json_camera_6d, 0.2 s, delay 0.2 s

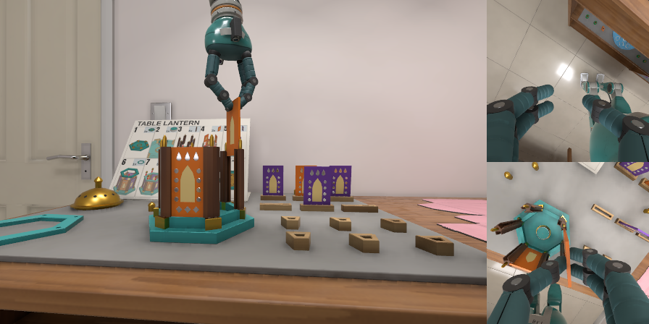R -20 -112 406, 7 100 3, 91 -7 42, 0, tips 0 -7 145, 12 7 146, -12 7 146. L -389 -113 -17, 0 100 0, 91 0 42, 35, tips 0 27 145, 12 -25 146, -12 -25 146. Base. Head -25 0. Camera 122, 0 -100 0
{"right": {"position": [-0.020, -0.112, 0.406], "rotation": [-0.419, -0.002, 0.908, 0.906, -0.073, 0.418], "gripper": 0.000, "thumb": [0.000, -0.007, 0.145], "index": [0.012, 0.007, 0.146], "middle": [-0.012, 0.007, 0.146]}, "left": {"position": [-0.389, -0.113, -0.017], "rotation": [-0.417, 0.000, 0.909, 0.909, 0.000, 0.417], "gripper": 0.035, "thumb": [0.000, 0.027, 0.145], "index": [0.012, -0.025, 0.146], "middle": [-0.012, -0.025, 0.146]}, "base": [0.000, 0.000, 0.000], "head": [-0.430, 0.000]}

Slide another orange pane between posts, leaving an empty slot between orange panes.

{"right": {"position": [-0.021, -0.084, 0.406], "rotation": [-0.419, -0.002, 0.908, 0.906, -0.073, 0.418], "gripper": 0.000, "thumb": [0.000, 0.017, 0.131], "index": [0.012, -0.012, 0.137], "middle": [-0.012, -0.011, 0.137]}, "left": {"position": [-0.389, -0.113, -0.017], "rotation": [-0.417, 0.000, 0.909, 0.909, 0.000, 0.417], "gripper": 0.036, "thumb": [0.000, 0.027, 0.145], "index": [0.012, -0.026, 0.146], "middle": [-0.012, -0.026, 0.146]}, "base": [0.000, 0.000, 0.000], "head": [-0.429, 0.000]}
